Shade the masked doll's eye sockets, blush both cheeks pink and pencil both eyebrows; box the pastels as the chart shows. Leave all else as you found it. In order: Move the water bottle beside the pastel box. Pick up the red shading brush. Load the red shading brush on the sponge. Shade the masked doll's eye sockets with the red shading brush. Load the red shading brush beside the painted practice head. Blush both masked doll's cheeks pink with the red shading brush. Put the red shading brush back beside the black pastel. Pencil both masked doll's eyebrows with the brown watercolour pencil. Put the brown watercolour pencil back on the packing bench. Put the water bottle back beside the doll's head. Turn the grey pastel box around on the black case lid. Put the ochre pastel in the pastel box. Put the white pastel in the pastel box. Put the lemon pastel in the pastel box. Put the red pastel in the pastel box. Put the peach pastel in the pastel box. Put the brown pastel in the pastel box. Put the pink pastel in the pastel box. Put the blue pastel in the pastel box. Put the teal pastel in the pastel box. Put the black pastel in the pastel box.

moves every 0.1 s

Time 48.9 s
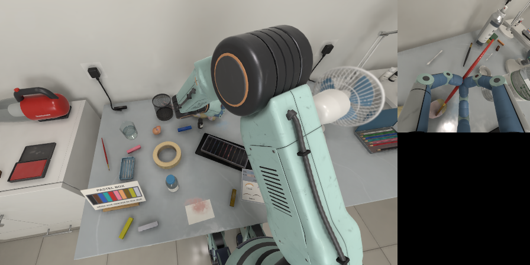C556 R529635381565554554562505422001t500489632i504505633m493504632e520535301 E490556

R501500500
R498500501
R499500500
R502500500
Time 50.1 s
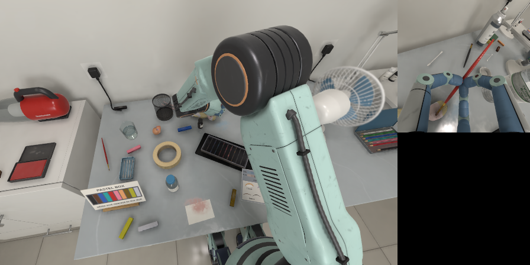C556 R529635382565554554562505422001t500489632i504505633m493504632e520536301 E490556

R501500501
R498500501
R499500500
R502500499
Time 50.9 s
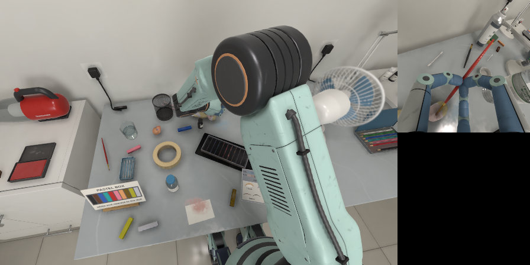C556 R529635383565554554562505422001t500489632i504505633m493504632e520536301 E490556

R501500499
R498500499
R499500498
R501501498
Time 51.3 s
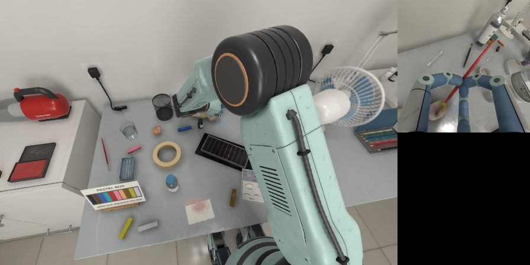C556 R529635382565553554562505422001t500489632i504505633m493504632e520536301 E490556

R502501499
hold
hold
hold
hold
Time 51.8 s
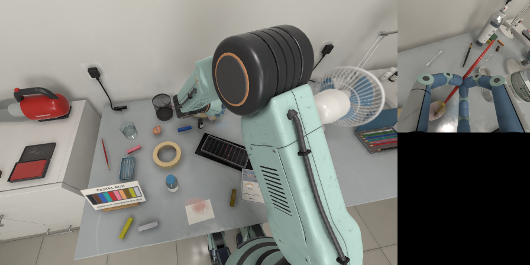C556 R529635382565554554562505422001t500489632i504505633m493504632e520536301 E490556

R498500499
R497500499
R499501498
R502501498
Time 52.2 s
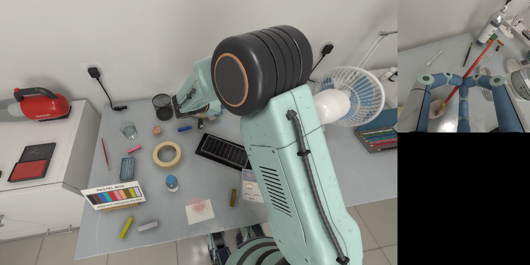C556 R529635381565554554562505421001t500489632i504505633m493504632e520536301 E490556

R501500499
R498500500
R499500500
R502500499
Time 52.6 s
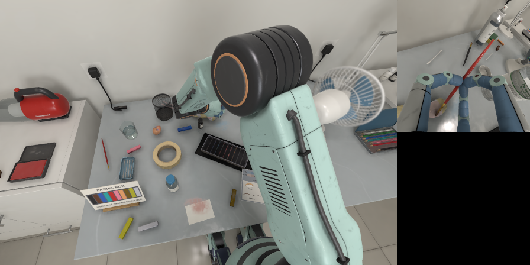C556 R528635381565554554562505422001t500489632i504505633m493504632e520536301 E490556

R501500500
R498500501
R499500501
R502500500
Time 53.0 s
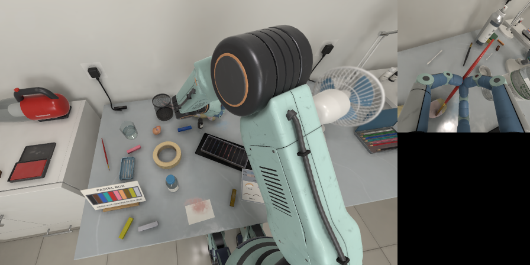C556 R528635381565554554562505422001t500489632i504505633m493504632e520535301 E490556

R501500501
R499500502
R500500501
R502499501
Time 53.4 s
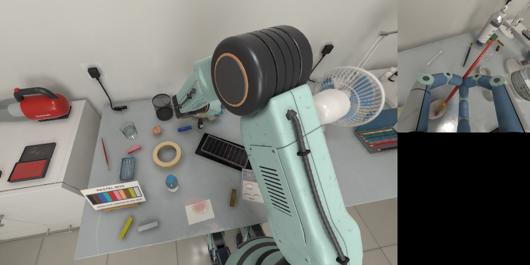C556 R529635381565554554562505422001t500489632i504505633m493504632e520536301 E490556

R501499502
R498500503
R499500501
R502500500
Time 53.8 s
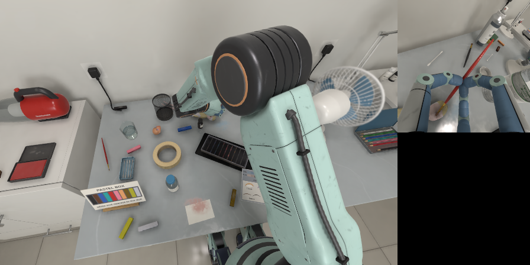C556 R529635382565554554562505421001t500489632i504505633m493504632e520536301 E490556

R501500501
R498500502
R499500501
R502500499
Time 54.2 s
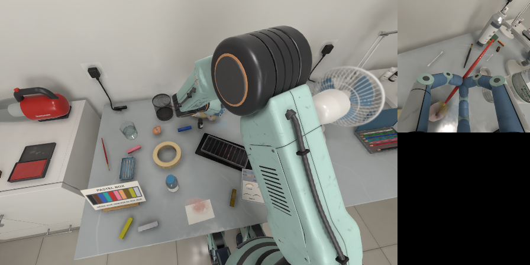C556 R529635383565554554562505421001t500489632i504505633m493504632e520536301 E490556

R501500499
R498500500
R499500500
R502500499
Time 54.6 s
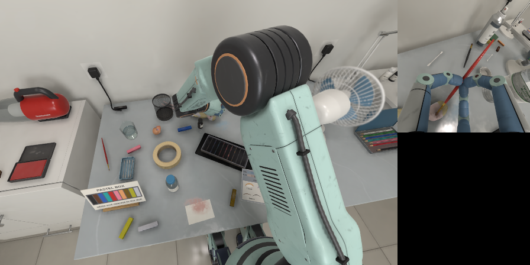C556 R529635382565554554562505422001t500489632i504505633m493504632e520536301 E490556

R501500499
R498500500
R499501499
R501501498
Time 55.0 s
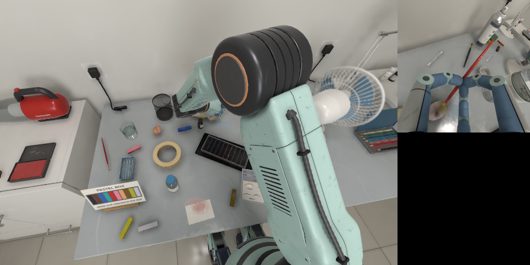C556 R529635382565554554562505422001t500489632i504505633m493504632e520536301 E490556

R502500498
hold
hold
hold
hold
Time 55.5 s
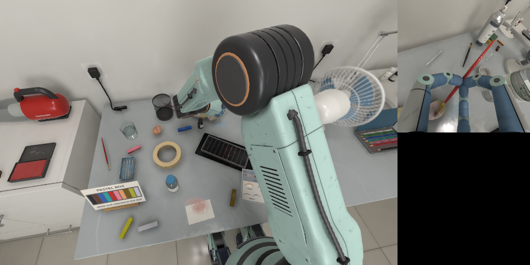C556 R529635381565554554562505422001t500489632i504505633m493504632e520535301 E490556

R499498500
R498496502
R498495511
R497495520
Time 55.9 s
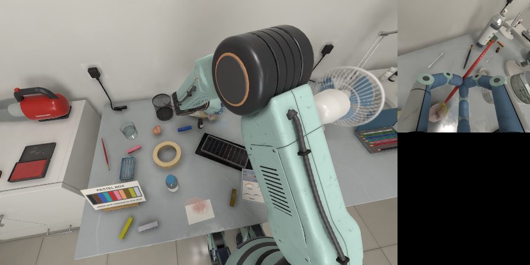C556 R528633385565554554562505421001t500489632i504505633m493504632e520536301 E490556

R497496522499500500500
R497496518
R498497511
hold
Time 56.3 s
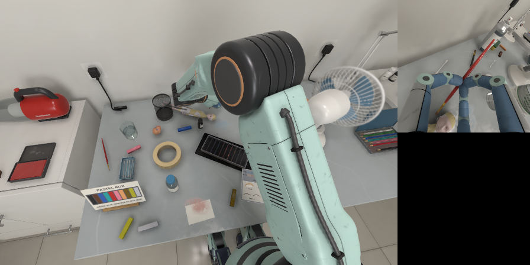C556 R527632391565554554562504421001t500489632i504505633m493504632e520539304 E490556

hold
hold
hold
R501501493501500500500
R502503487
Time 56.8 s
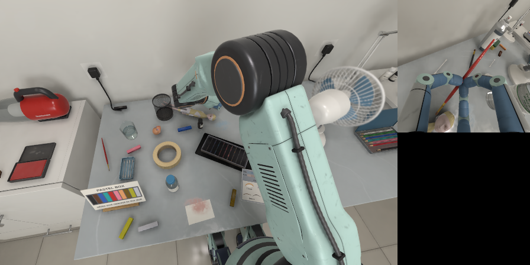C556 R528632389565554554562505421001t500489632i504505633m493504632e520538303 E490556

R502503485
R501503485
R501503485
R501503487
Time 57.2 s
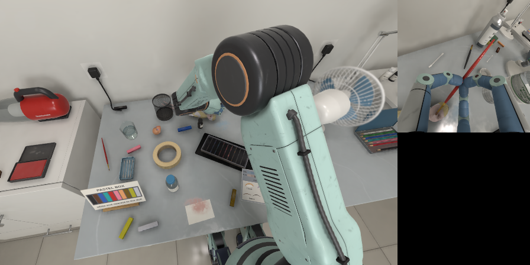C556 R528634383565553555562505422001t500489632i504505633m493504632e520536301 E490556

R501503492
R500502497
R499503499
R498503500
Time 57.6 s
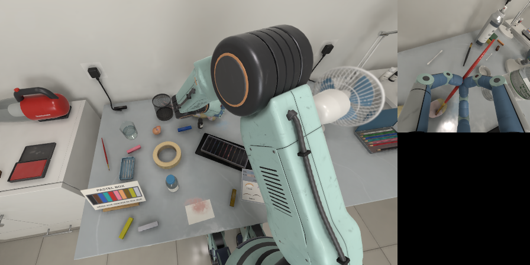C556 R528635381565553554562505421001t500489632i504505633m493504632e520535301 E490556

R499502499
R502501498
R500500499
R498500500
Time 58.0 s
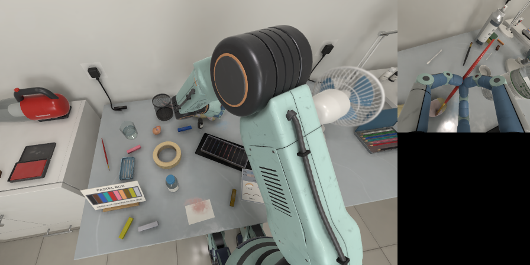C556 R528635381565554554562505421001t500489632i504505633m493504632e519536301 E490556

R499501500
R502501499
R501500500
R498500501
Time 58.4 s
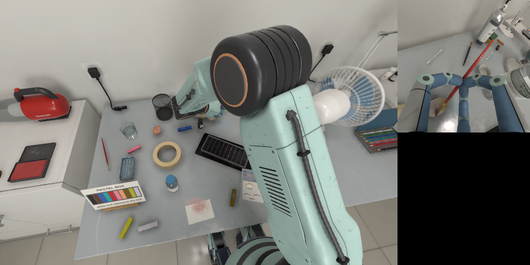C556 R528635381565554554562505421001t500489632i504505633m493504632e519536301 E490556

R499500501
R502500500
R501499500
R498499501
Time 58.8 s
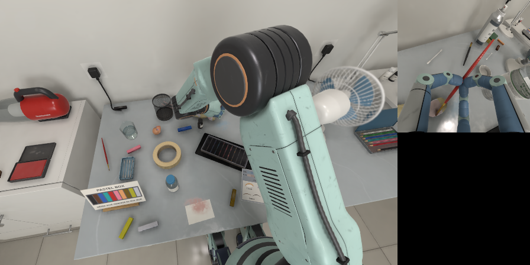C556 R528635381565554554562505421001t500489632i504505633m493504632e519536301 E490556

R500500501
R503500501
R501499502
R498499503
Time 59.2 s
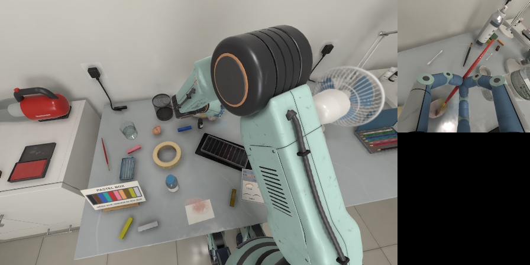C556 R528635381565554554562505421001t500489632i504505633m493504632e520536301 E490556

R500500502
R503500501
R501500501
R498499502
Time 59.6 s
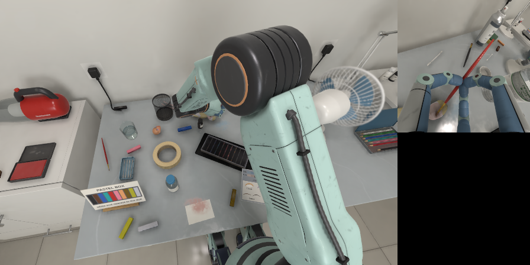C556 R528635382565554554562505421001t500489632i504505633m493504632e520536301 E490556

R499500501
R502501500
R501500500
R498499500
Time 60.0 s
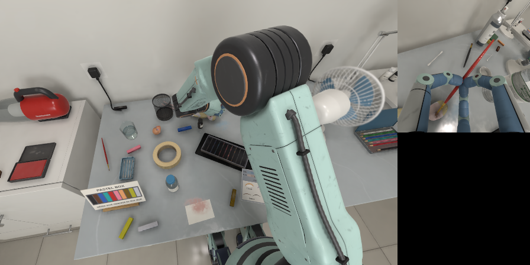C556 R528635382565554554562505421001t500489632i504505633m493504632e520536301 E490556

R499500499
R502501499
R501500500
R498500500
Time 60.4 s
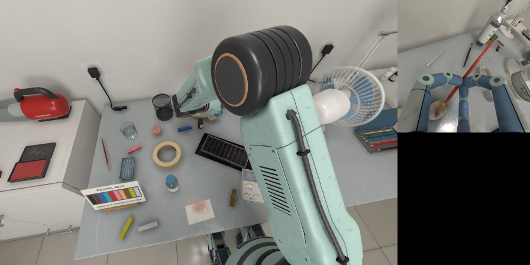C556 R528635382565554554562505421001t500489632i504505633m493504632e520536301 E490556

R498500498
R501501497
hold
hold
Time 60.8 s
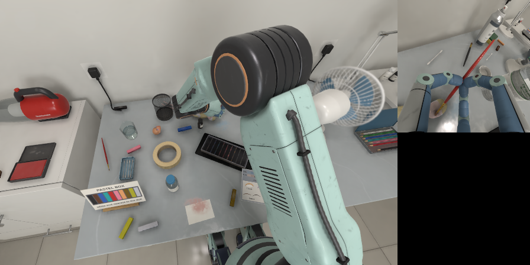C556 R528635381565554554562505421001t500489632i504505632m493504632e520536301 E490556

hold
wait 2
R499500500
R498500499
R499501498
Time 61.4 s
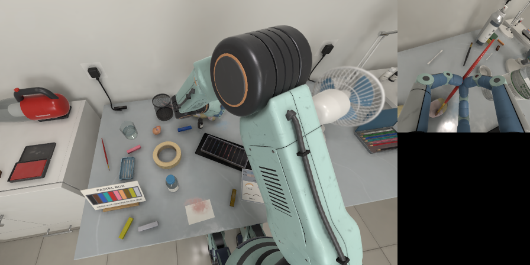C556 R528635381565554554562505421001t500489632i504505633m493504632e520536301 E490556

R501501498
hold
R498500500
R499500500
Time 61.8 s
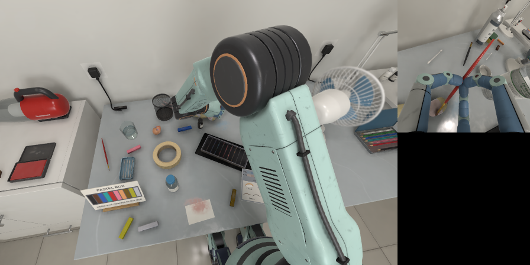C556 R528635381565554554562505421001t500489632i504505633m493504632e519536301 E490556

R502500499
R501500500
R498500501
R499500501
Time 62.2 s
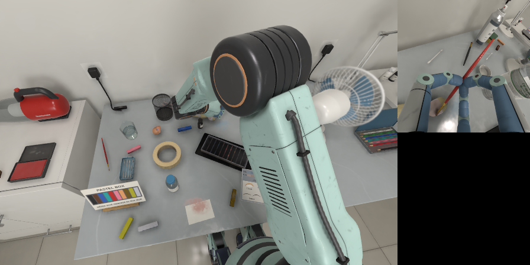C556 R528635381565554554562505421001t500489632i504505633m493504632e519536301 E490556

R502500500
R501500500
R498500501
R499500501
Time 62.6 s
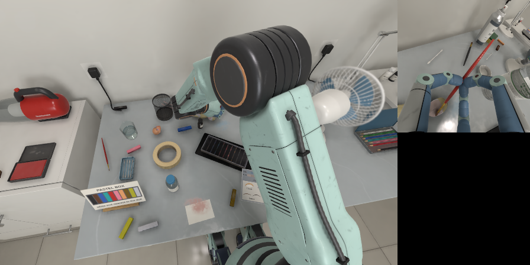C556 R528635381565554554562505421001t500489632i504505633m493504632e519536301 E490556

R502499501
R501499502
R499499503
R500500502
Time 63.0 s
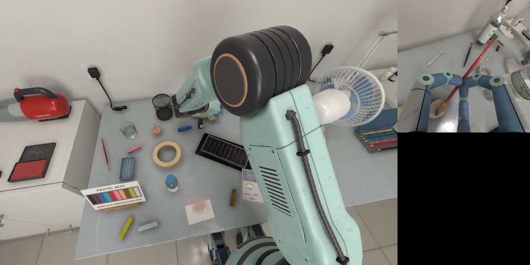C556 R528635382565554554562505421001t500489632i504505633m493504632e520536301 E490556

R503501501
R501500501
R498499502
R499500501
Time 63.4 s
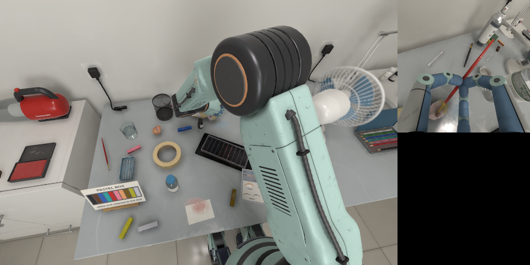C556 R528635382565554554562505421001t500489632i504505633m493504632e520536301 E490556

R502501500
R501500500
R498499500
R499500500
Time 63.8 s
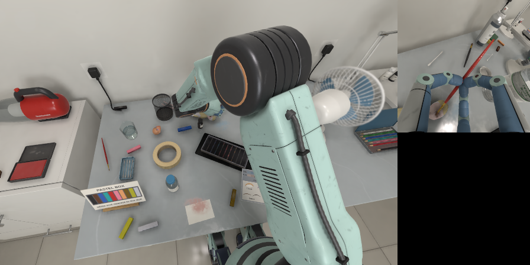C556 R528635382565554554562505421001t500489632i504505632m493504632e520536301 E490556

R502501499
R501500499
R498499499
R498500499
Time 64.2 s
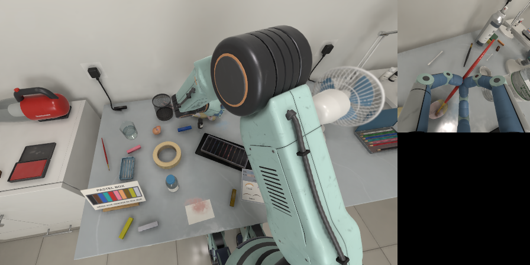C556 R528635382565554554562505421001t500489632i504505632m493504632e520536301 E490556

R501501498
R502501498
hold
hold
hold
